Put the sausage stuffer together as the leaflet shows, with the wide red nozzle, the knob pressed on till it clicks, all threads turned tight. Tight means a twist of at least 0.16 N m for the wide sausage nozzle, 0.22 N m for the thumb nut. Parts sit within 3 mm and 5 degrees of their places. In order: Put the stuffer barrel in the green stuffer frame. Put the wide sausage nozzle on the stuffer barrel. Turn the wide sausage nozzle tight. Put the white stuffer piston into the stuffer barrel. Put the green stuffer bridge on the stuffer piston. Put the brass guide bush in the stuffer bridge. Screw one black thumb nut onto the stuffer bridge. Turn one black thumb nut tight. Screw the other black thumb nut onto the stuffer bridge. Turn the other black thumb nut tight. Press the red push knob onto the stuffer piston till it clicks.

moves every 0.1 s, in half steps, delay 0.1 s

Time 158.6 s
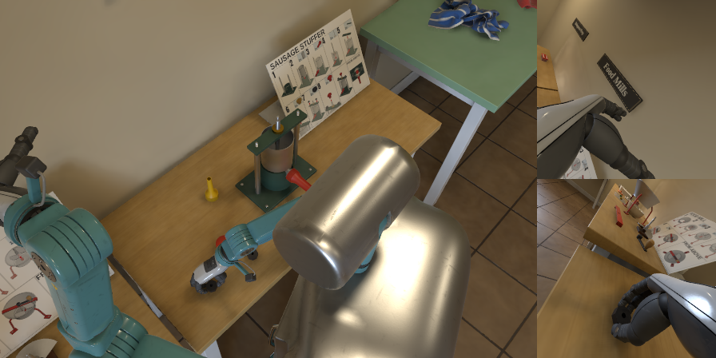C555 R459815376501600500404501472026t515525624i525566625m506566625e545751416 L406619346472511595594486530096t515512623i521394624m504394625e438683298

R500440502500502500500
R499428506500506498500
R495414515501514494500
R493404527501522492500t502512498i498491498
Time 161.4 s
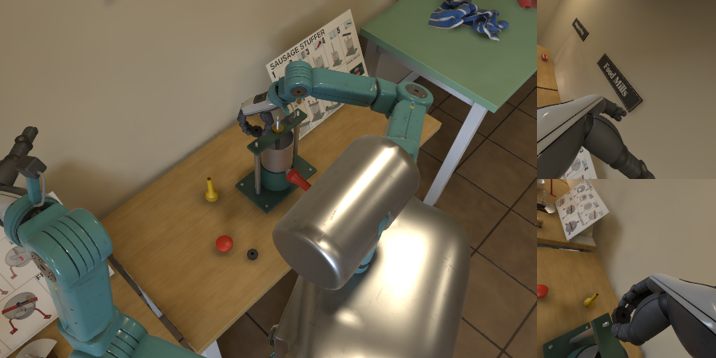C555 R491742457501600500404501526026t515525624i524566626m506566625e585708448 L406619346472511595594486530096t515512623i521394624m504394625e438683298

R500524500t502510498i499492498m500498499
R500508500t502509498
Rm500499499
Rt501509498
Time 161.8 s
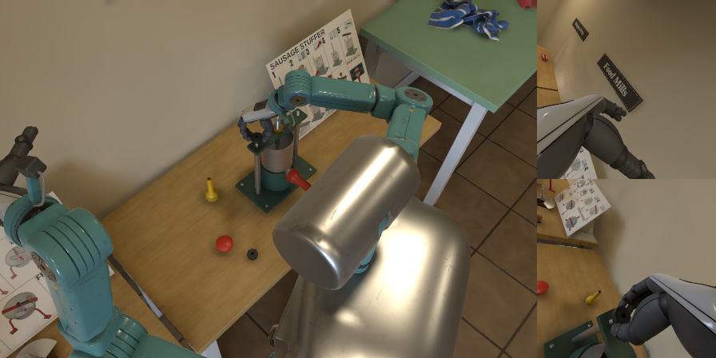C555 R491746457501600500404501527026t516525624i524566626m506566625e586709447 L406619346472511595594486530096t515512623i521394624m504394625e438683298

Rt501510498
hold
Rt502511498m500498500
hold
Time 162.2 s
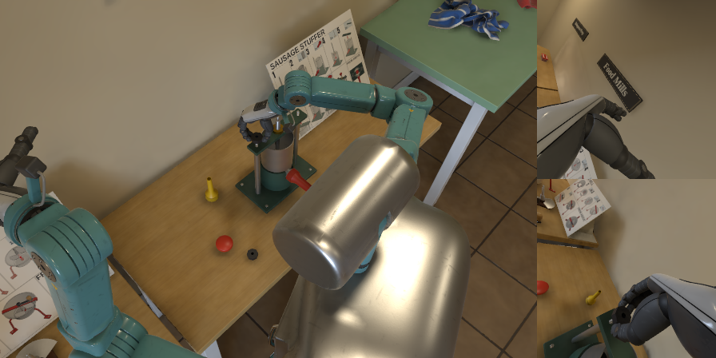C555 R491746457501600500404501527026t515525624i524566626m506566625e586709447 L406619346472511595594486530096t515512623i521394624m504394625e438683298

R500502498
R500504498502500500500t502510498
R500508498
R500510500t502509498
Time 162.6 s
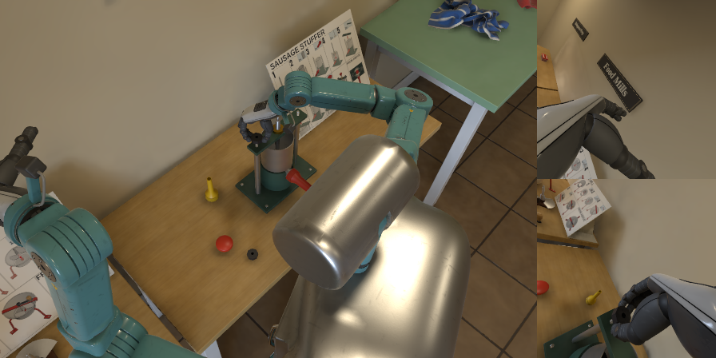C555 R491747457500600500404500527026t515525624i524566626m506566625e586710447 L406619346472511595594486530096t515512623i521394624m504394625e438683298

R500510500
R500510500t502508498m500499499
R500510500i499493498
R500512500
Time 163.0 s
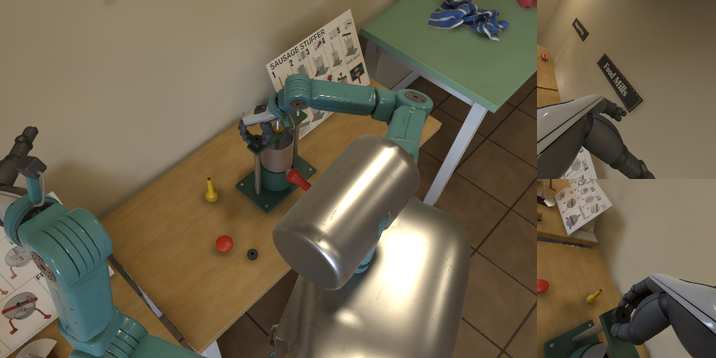C555 R491749457500600500404500527026t516525624i524566626m506566625e586710446 L406619346472511595594486530096t515512623i521394624m504394625e438683298

R500500500t501512498i499491498m500498500
Rt502514497m500497500
Rt502514497i498490497m500496499
Ri498489497
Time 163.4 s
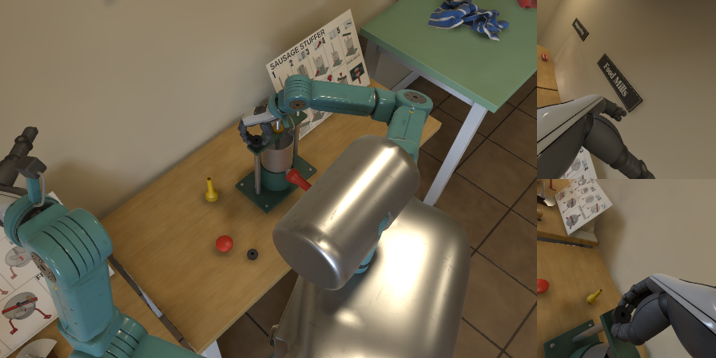C555 R491749457501600500404500527026t515526624i525566626m506566625e586710446 L406619346472511595594486530096t515512623i521394624m504394625e438683298

hold
hold
R500498502t502511498i498491498m500497500
R499496504t502509498m500498499
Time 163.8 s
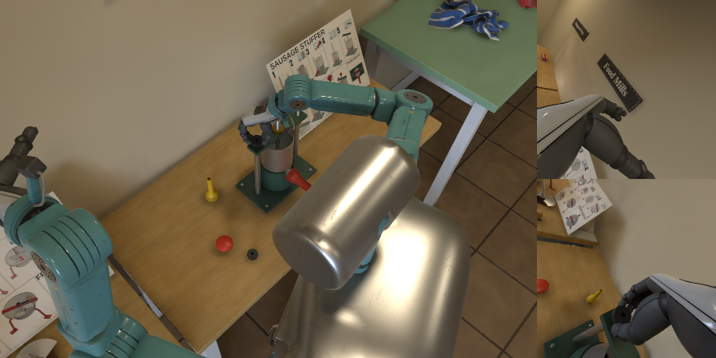C555 R491749457500600500404500527026t515525624i524566626m506566625e586710446 L406619346472511595594486530096t515512623i521394624m504394625e438683298

R499494506498500500500m500498499
R499500504t502508498i499492498m500499499
R500506502i499493498
R500510500
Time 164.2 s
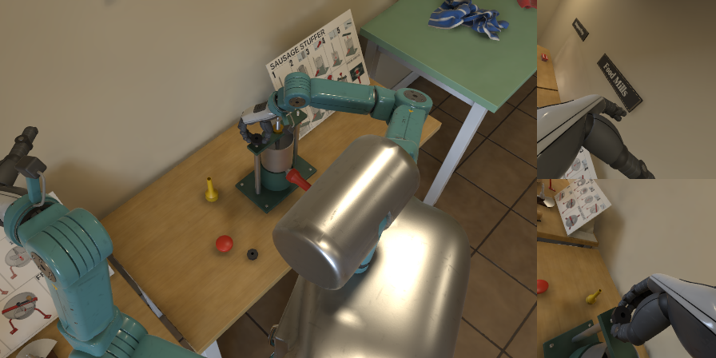C555 R491748458501600500404501527026t515525624i524566626m506566625e586710447 L406619346472511595594486530096t515512623i521394624m504394625e438683298

R500510500i499492498
R500500500t502512498i499491498m500498500
Rt503515497i499490497m500496499
hold
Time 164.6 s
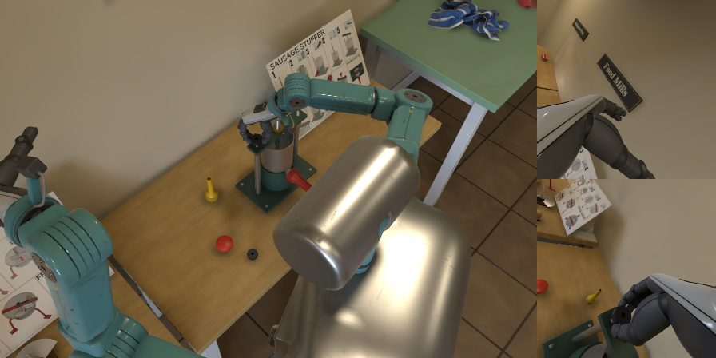C555 R491749458501600500404501527026t515525624i524566626m506566625e586710447 L406619346472511595594486530096t515512623i521394624m504394625e438683298

hold
Ri498490497
hold
Rt503513497m500498499
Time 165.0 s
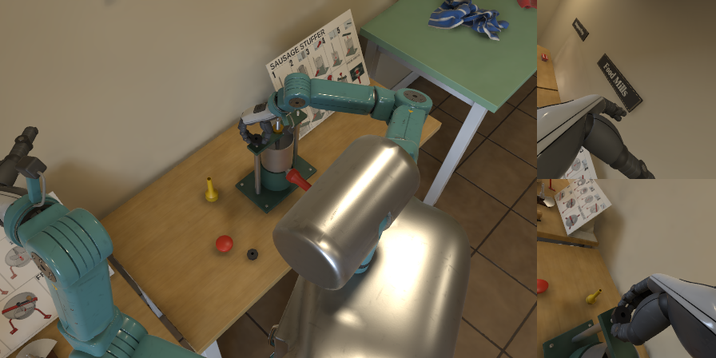C555 R491749458501600500404501527025t515525624i524566626m506565625e586710447 L406619346472511595594486530096t515512623i521394624m504394625e438683298

R500498500t502509498i498492498m500499499
R500496500t502508498
R500498500m500499500
R500504500t502510498
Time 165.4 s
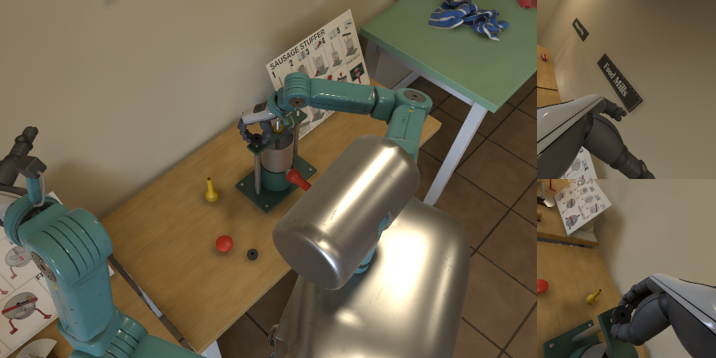C555 R491748458501600500404501527026t515525624i524566626m506566625e586710447 L406619346472511595594486530096t515512623i521394624m504394625e438683298

R500508500t502511498
R500510500498500500500m500498499
R500514500t502512498i499491498
R500500500500500500500t503513497i499490497m500497499
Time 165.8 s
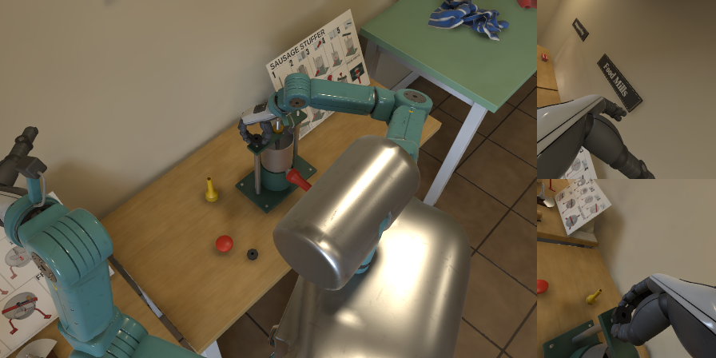C555 R491749458500600499404500527026t515525624i524565626m506565625e586710447 L406619345472511595594486530096t515512623i521394624m504394625e438683298

hold
hold
hold
hold
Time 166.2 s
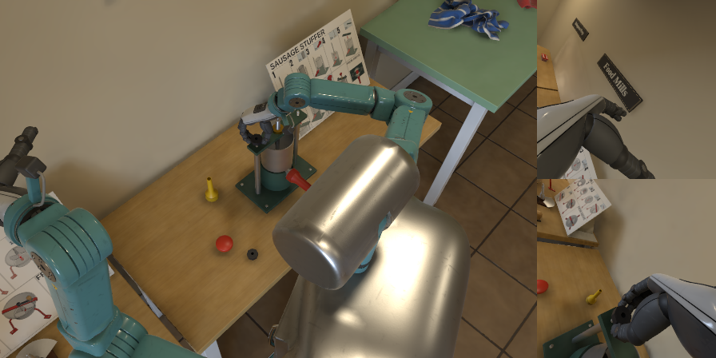C555 R491749458500600499404500527025t515525624i524565625m506565625e586710447 L406619346472511595594486530096t515512623i521394624m504394625e438683298

hold
R500500500t502510498i498492498m500499500
R502496498498500498500
R503496496
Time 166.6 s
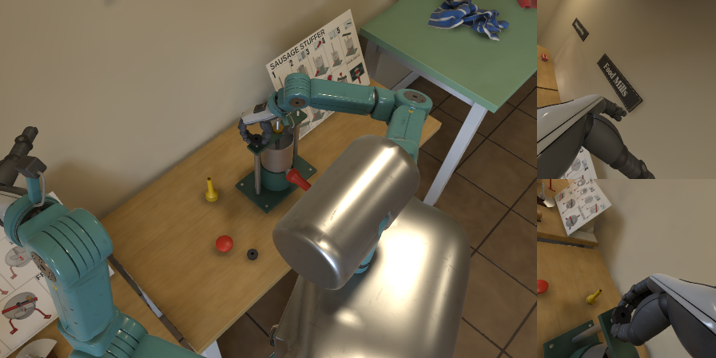C555 R491748457501600499404501527026t515525624i524566626m506566625e586710447 L406619346472511595594486530096t515512623i521394624m504394625e438683298

R502502498
R500508498t502509498
R500510500i499492498
R500512500t502510498
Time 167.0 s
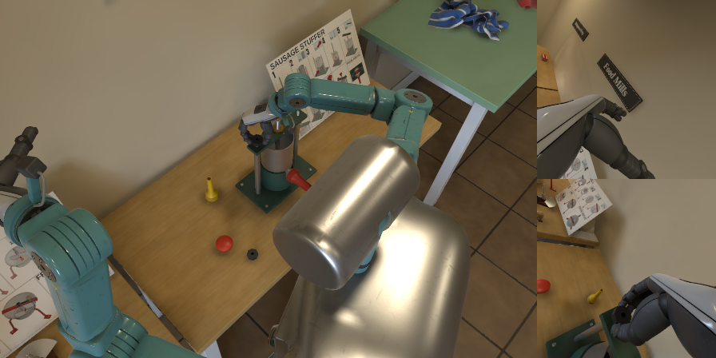C555 R491749457501600499404501527026t515525624i524566626m506565625e586710447 L406619345472511595594486530096t515512623i521394624m504394625e438683298

R500500500t503512498i499491498m500498499
hold
hold
hold
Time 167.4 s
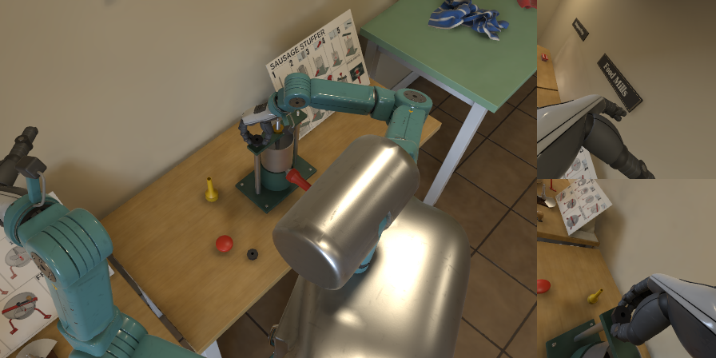C555 R491749457501600499404502527026t516525624i524566626m506565625e586710447 L406619346472511595594486530096t515512623i521394624m504394625e438683298

hold
hold
R501504504t501508498i499493498m500499500
R501504506
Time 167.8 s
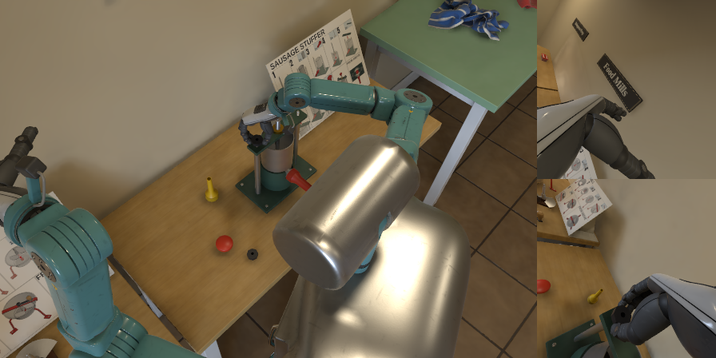C555 R492749457501600499404502527026t516525624i524566626m506566625e586710447 L406619346472511595594486530096t515512623i521394624m504394625e438683298

R504504503t501509498i498492498
R504504499t502511498
R505504497t502512498i498491498m500498499
R501504494
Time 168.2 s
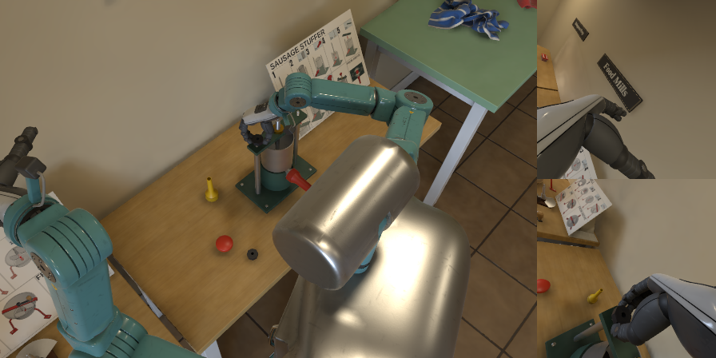C555 R492749457501600499404501527026t516526624i524566626m506566625e586711446 L406619346472511595594486530096t515512623i521394624m504394625e438683298

R499506494t502510498
R497506495i499491497
R494504499t502509498m500499500
R493504503t502509498i499492498
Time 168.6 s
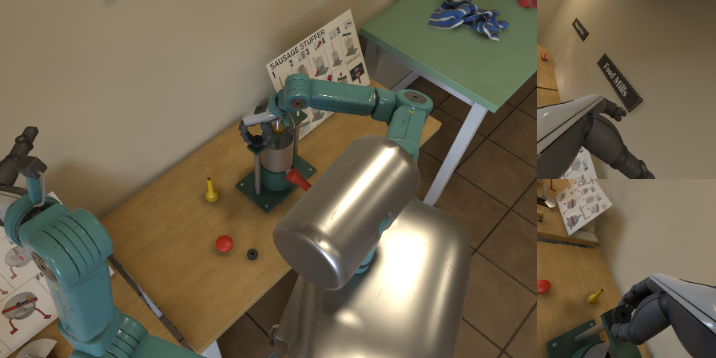C555 R491749457501600499404501527026t515525624i524566625m506565625e586710447 L406619346472511595594486530096t515512623i521394624m504394625e438683298

R497504506t502511498i499491498m500499500
R501502506t502513497m500498499
R503500505t502508498i499492498m500499500
R506500503t502507499i498493498
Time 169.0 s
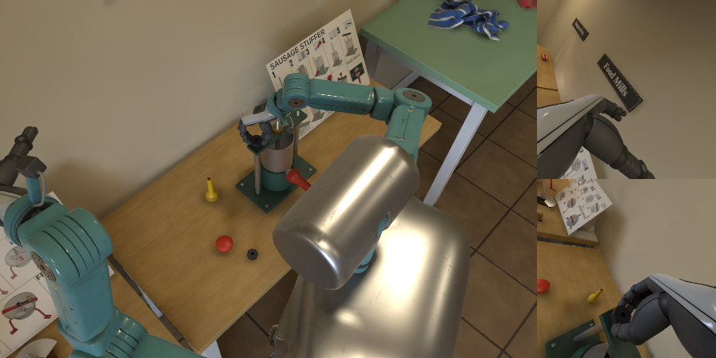C555 R491749457501600499404502527026t515525624i525566626m506566625e586710447 L406619346472511595594486530096t515512623i521394624m504394625e438683298

R504500501
R501500496t501507499
Rt500508499i499491498
Rt501508498
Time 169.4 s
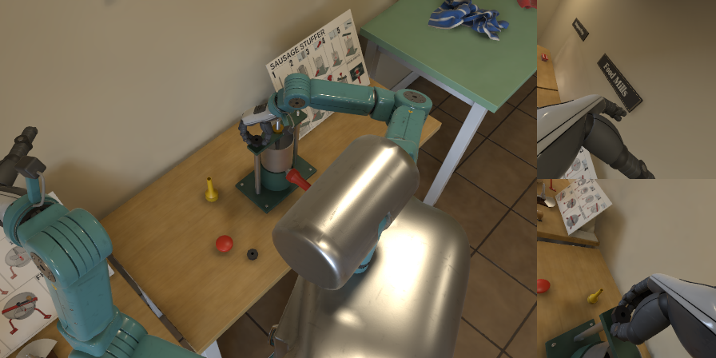C555 R491749457501600499404502527026t516525625i524567626m506566626e586710447 L406619346472511595594486530096t515512623i521394624m504394625e438683298

Rt501506499i499493499m500500499
Rt501505499
Rt501504499i499494498
R502502500i499494498
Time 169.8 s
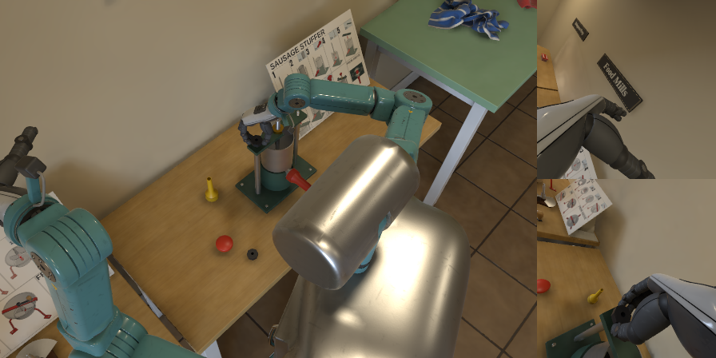C555 R491749457501600499404502527027t515525625i524567626m506567625e586710447 L406619346472511595594486530096t515512623i521394624m504394625e438683298

R500506500
R500508502t501507499i499492498m500498500
R500510502t502511497i498490497m500496499
R500510502t502510498i498491498m500497500
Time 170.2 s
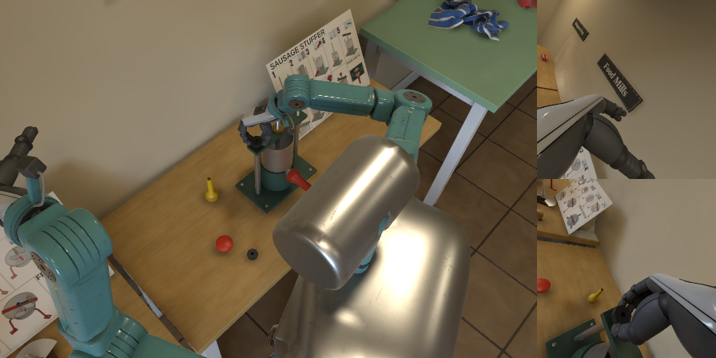C555 R491751457501600499404502527026t515525624i524566626m506566625e586711447 L406619346472511595594486530096t515512623i521394624m504394625e438683298

R500510502
R500500500t502511498i499491498
Rt502512498m500498499
Ri498490497
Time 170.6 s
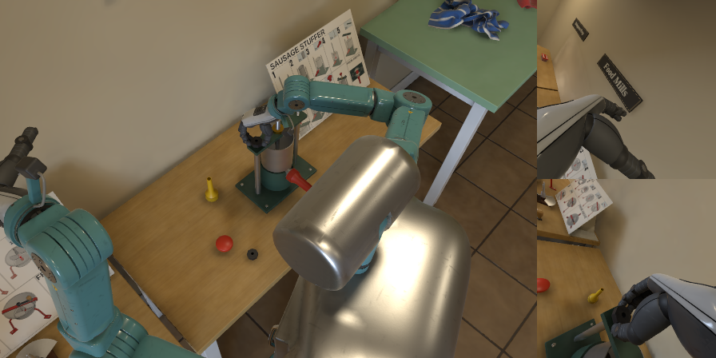C555 R491751457501600499404502527025t515525624i525566626m506565625e586711447 L406619346472511595594486530096t515512623i521394624m504394625e438683298

Rt502512497
hold
hold
R502500500500504500500t502511498i499491498
R502500500500524500500t502508499i499493499m500499500
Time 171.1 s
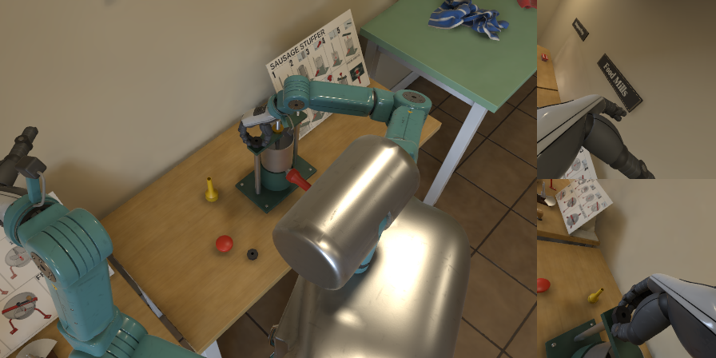C555 R491751457501600499404502528025t515526624i524566626m506566625e586711447 L406619346472511595594486530096t515512623i521394624m504394625e438683298

R502502500500544498500t502507499
R500502500500556498500i499492498
R500502500500554500500t502505499i499493498m500499500
R500502500500536500500i499494498
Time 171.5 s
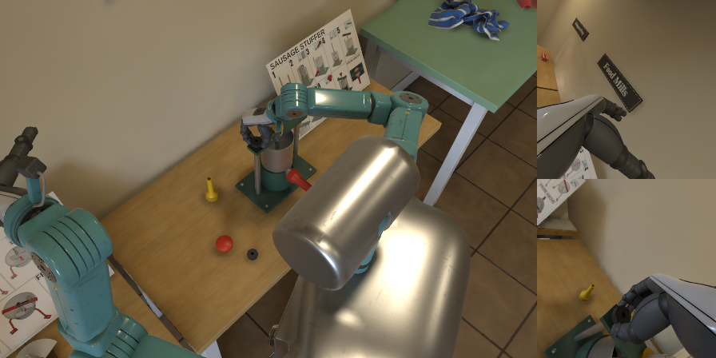C555 R491751457501600498419502559026t515525625i525566626m506566626e583713447 L406619345472511595594486530096t515512623i521394624m504394625e438683298

Rt502505499
hold
Rt502506499i499494499
Rt502507498i498493498m500499499
Rt502508498
hold
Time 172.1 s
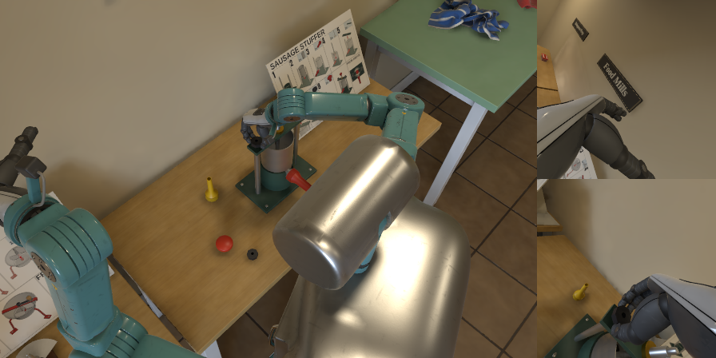C555 R491751457501600498423502564026t515525624i524566626m506566625e582713447 L406619346472511595594486530096t515512623i521394624m504394625e438683298

R502500500t501504500i500496500
R505500497t500500501i501500500m500500501
R507500493t500499500i500501500m500501500
R512500490t500498500i500501500m500502500
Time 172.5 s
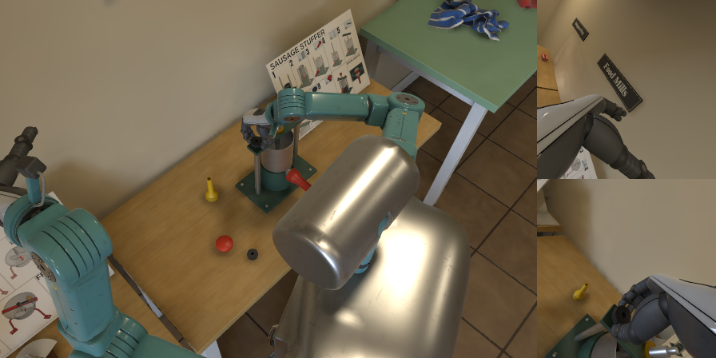C555 R492751457501600498423502564028t515525625i525568626m506567626e583713447 L406619346472511595594486530096t515512623i521394624m504394625e438683298

R515498486t500497500i499500500
R517496485t500496500i499500499m500501499
R524498492t500492500i499504499m500505499
R532500512t500492500i498503498m500505498
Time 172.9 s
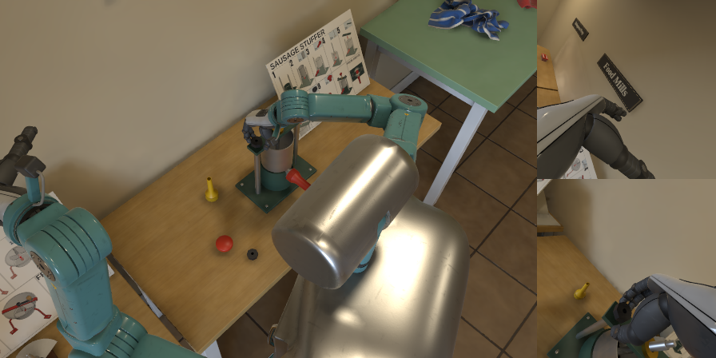C555 R494750456501600498423502564041t515521625i525578627m506576627e586714445 L405619346472511595594486530096t515512623i521394624m504394625e438683298

R541500518t501495500m500503498
R550500507i497494498m500502499
R548500485i498492499m501500500
R535498464i499491499m500499500
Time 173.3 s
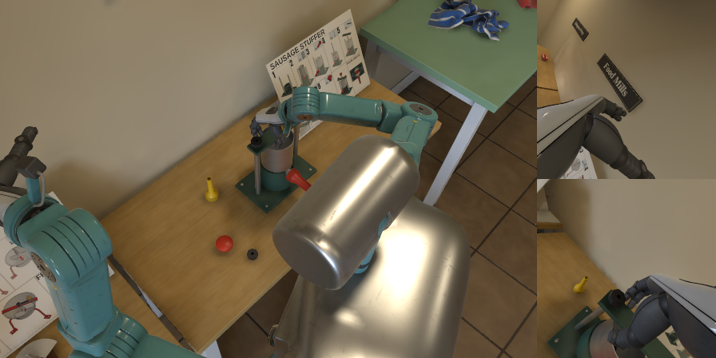C555 R502750457501600498423502564051t515515625i523583625m506580625e593719439 L406619346472511595595486530096t515512623i521394624m504394625e438683298

R511498453i500494500
R486500453i501499501
R469500458i501502501
R461500460i501502501e460470539
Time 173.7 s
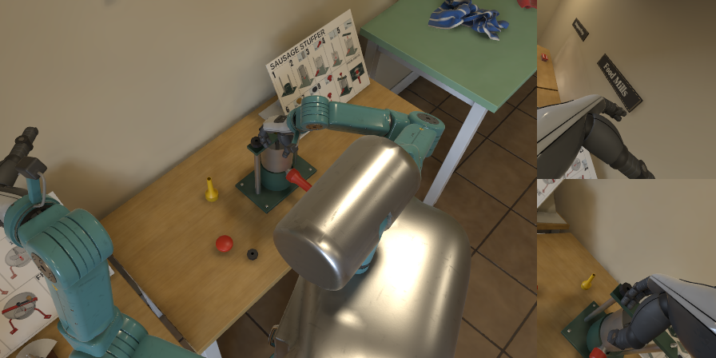C555 R503750448501600499423502564047t515515625i523577625m505577624e592719440 L406619346472511595594486530096t515512623i521394624m504394625e438683298

R452502473
R449504499m502507502
R458506527m502507502
R473506544
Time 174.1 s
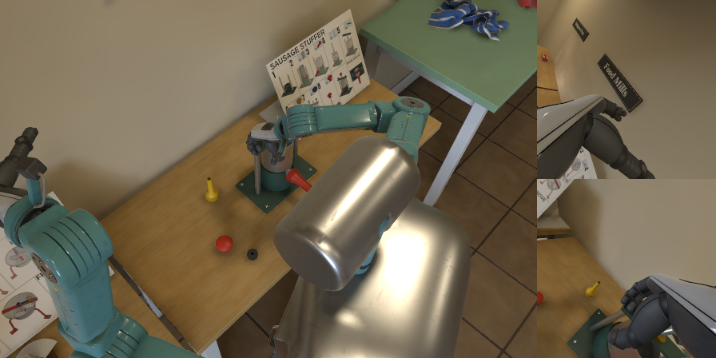C555 R494750445501600499423502564046t515515625i524578625m507575624e583713447 L406619345472511595594486530096t515512623i521394624m504394625e438683298

R494504552m500506502
R516502556m499506502
R534504549
R544502537m498497499
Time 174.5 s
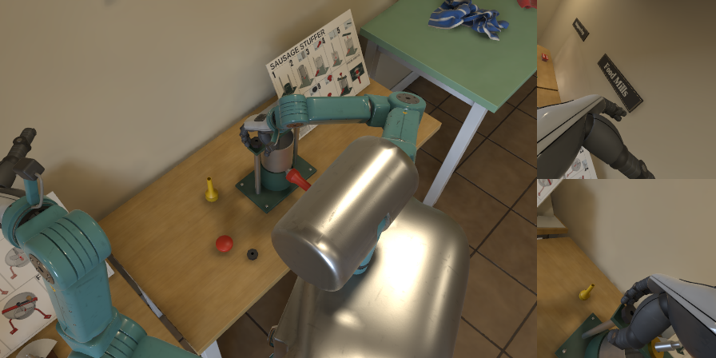C555 R494750454501600498423502563052t515515625i524580626m508584627e586713446 L405619346472511595594486530096t515512623i521394624m504394625e438683298

R549502519m499496499
R551502497i498492500
R544500474i499491499m500497499
R525500456i500490499
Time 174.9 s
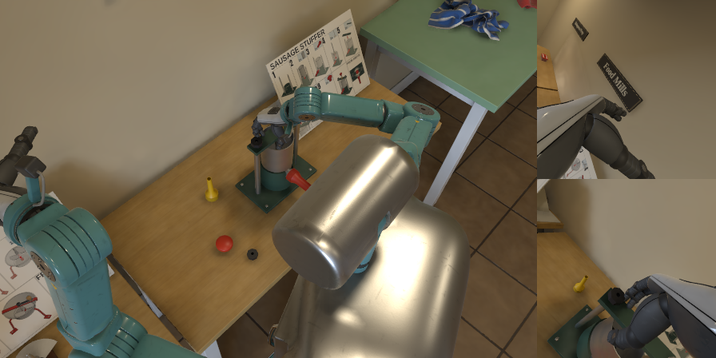C555 R503750457501600498423502564051t515515625i523582626m507580626e594718439 L406619346472511595595486530096t515512623i521394624m504394625e438683298

R501500449
R480500454i500501500e482482521
R465500461i500503501e465470536
R455500467
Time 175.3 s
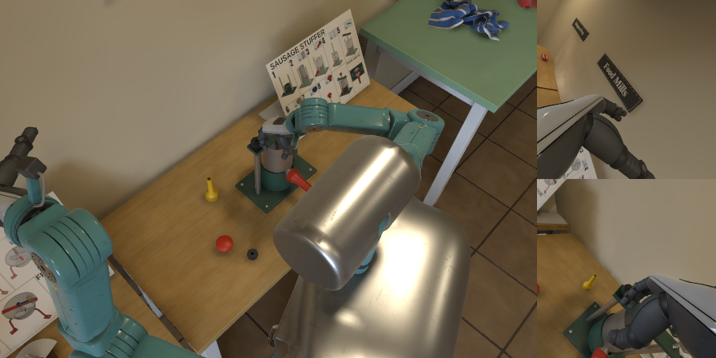C555 R503750447501600499423502564045t515515625i523576625m506575625e591716441 L406619346472511595594486530096t515512623i521394624m504394625e438683298

R452504487m501505501
R453506514m501506502
R465504534
R485504550m500506502
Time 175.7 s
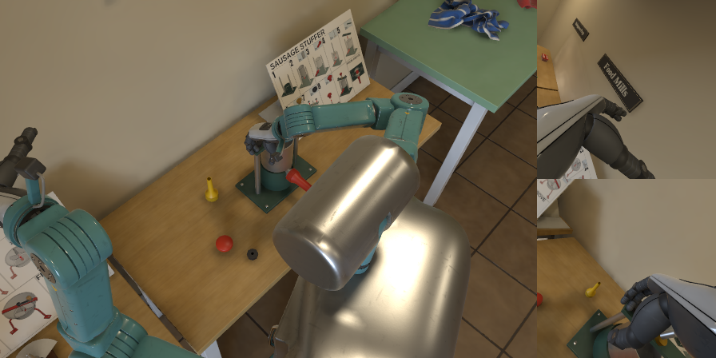C555 R493750446501600499423502564047t515515625i524578626m507576625e582711448 L406619345472511595594486530096t515512623i521394624m504394625e438683298

R504502554m499505501
R524504555m498504500
R539502544m497498499
R550502528m498497499
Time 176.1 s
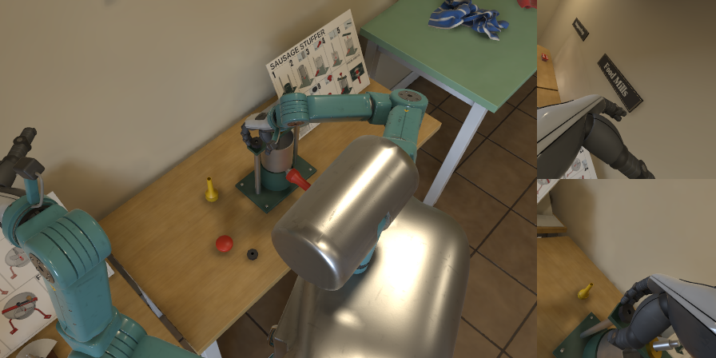C555 R494750455501600498423502563052t515515625i525581626m507583626e587711446 L406619346472511595594486530096t515512623i521394624m504394625e438683298

R553502508i499495499m499496499
R552502485i499492499m500497500
R535500464i500491499m501498500
R511500451i500492499
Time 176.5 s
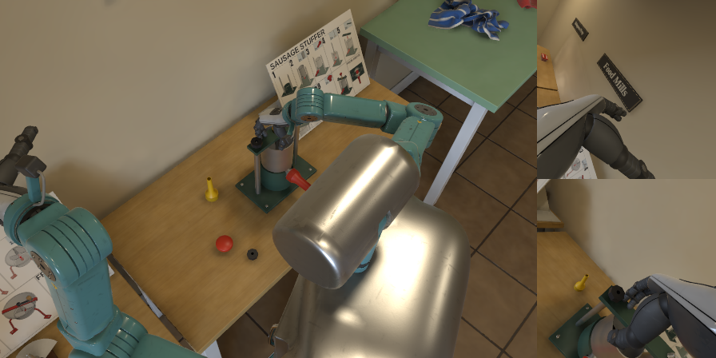C555 R504751456501600498423502564050t515515625i523580625m506579625e595718438 L406619346472511595595486530096t515512623i521394624m504394625e438683298

R489500451i500498500e489488514
R474500456i500502501
R462500466
R452502475
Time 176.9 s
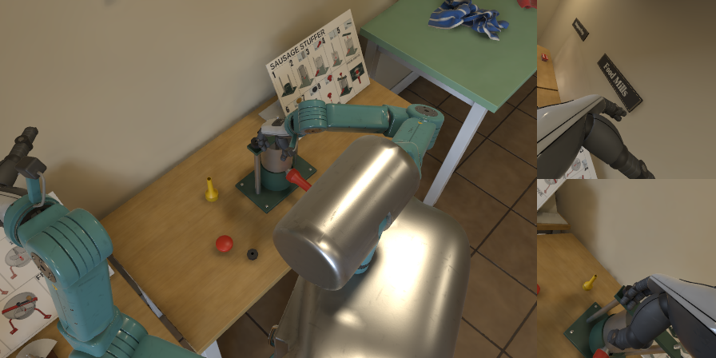C555 R502750446501600499423502564046t515515625i524577625m505575625e590714443 L406619346472511595594486530096t515512623i521394624m504394625e438683298

R451506499m501504501
R456506526m501505501
R473504544m500506501
R497504550m500506501
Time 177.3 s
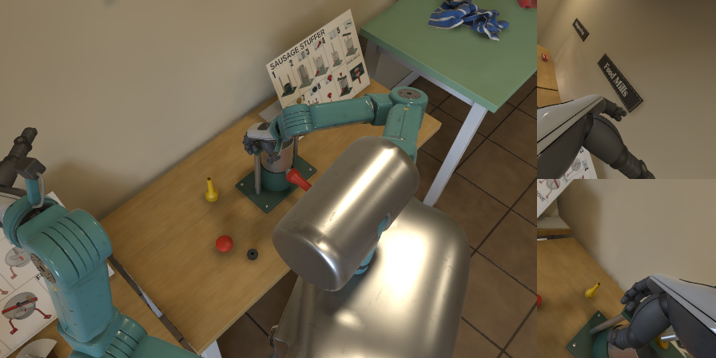C555 R493751447501600498423502564047t515515625i524578626m507575625e582708449 L406619345472511595594486530096t515512623i521394624m504394625e438683298

R518502556m499507501
R532504555
R542502538m497496500
R550502517m499496499
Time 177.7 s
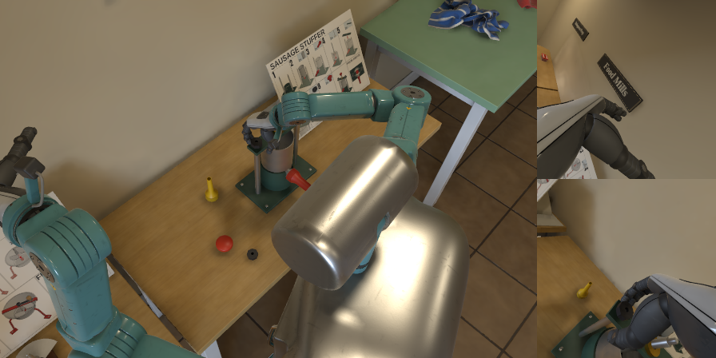C555 R496751456501600498423502563053t515515625i525583626m507583626e588710446 L406619346472511595594486530096t515512623i521394624m504394625e438683298

R552502495i498493499m500496499
R548502472i499491499
R528500458i500491499
R499500451i501494499e499494504
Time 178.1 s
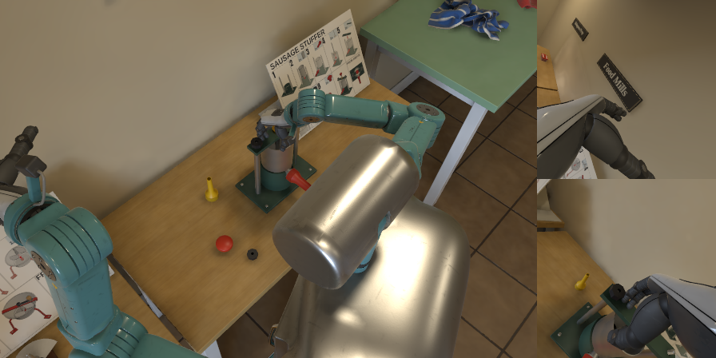C555 R505751454501600498423502564048t515515625i523578625m507579625e596717438 L406619346472511595595486530096t515512623i521394624m504394625e438683298

R476500453i501500500
R465502457i500502501
R459502468i500503501
R452504487m501503501
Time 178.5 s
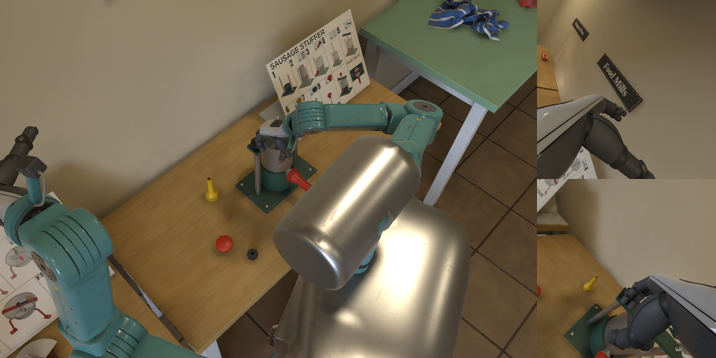C555 R500750445501600499423502564046t515515625i524577625m506576624e589711445 L406619346472511595594486530096t515512623i521394624m504394625e438683298

R453504514
R465504536m501505502
R485504548m500506502
R511504549
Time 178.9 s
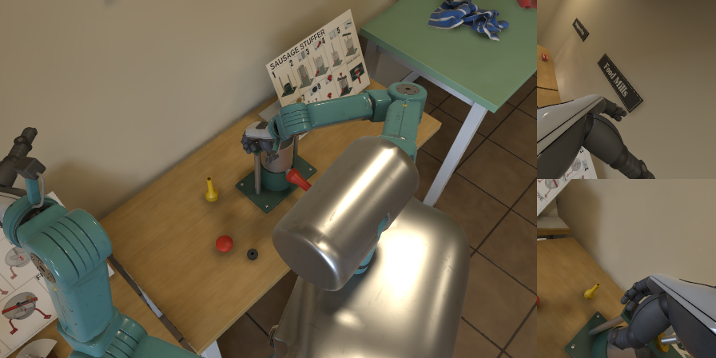C555 R492751447501600498423502563046t515515625i524578625m508575625e583706449 L406619345472511595594486530096t515512623i521394624m504394625e438683298

R515504550m498505501e519480497
R499506540
R485502528m498495499
R487500514m499496499
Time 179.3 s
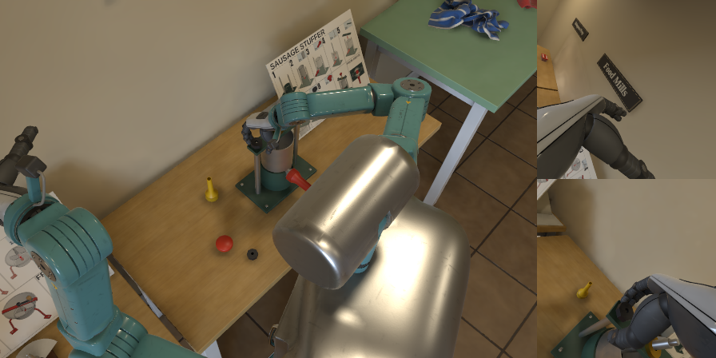C555 R493751456501600498423502564050t515515625i524579626m507582626e583701450 L406619346472511595595486530096t515512623i521394624m504394625e438683298

hold
hold
hold
R498500500500468500500t500501500i500499500m500499500e517500495
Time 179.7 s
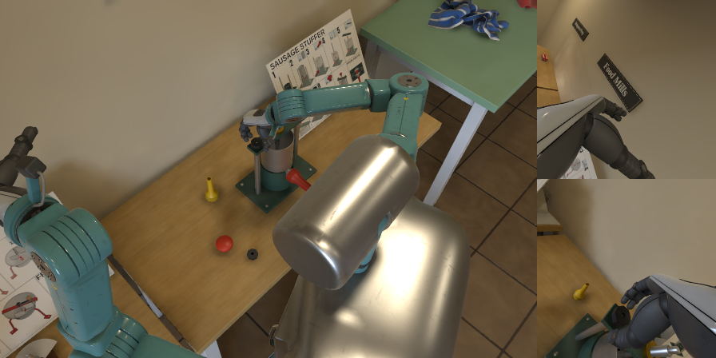C555 R492751457501600498423502564049t515515625i524578626m506579626e583701451 L406619346472511595594486530096t515512623i521394624m504394625e438683298

R498502500500434500500t500506499i500497499m500497499
R500502502498416502500t500502500i500498500m500498500e520494493
R500502502498410502500t500503500i500498500m500498500e506476503
R500502500500412502500t500499500i500500501m500500501e487452514
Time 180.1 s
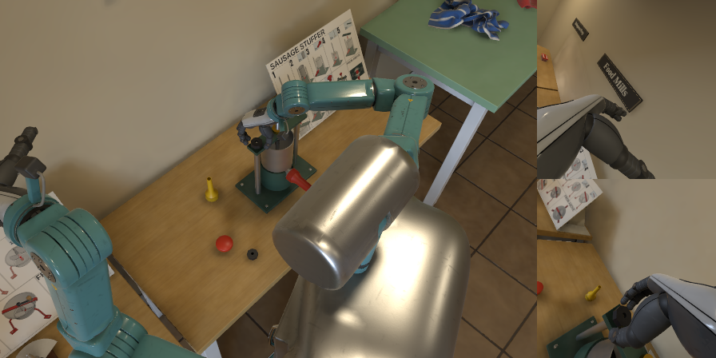C555 R491752457502600498403503523043t516518624i524576625m506577625e586699450 L406619346472511595594486530096t515512623i521394624m504394625e438683298

R498502500500416502500m500499500
R498500500500442502500t499500500i500499500
R500496502500474502500
hold
